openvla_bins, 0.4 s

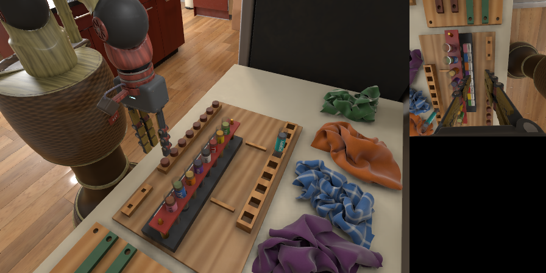R -112 20 569, 7 73 68, -87 -29 40, 36. Camera 595, -4 -71 -70

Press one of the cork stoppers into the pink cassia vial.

116 114 184 126 131 127 69
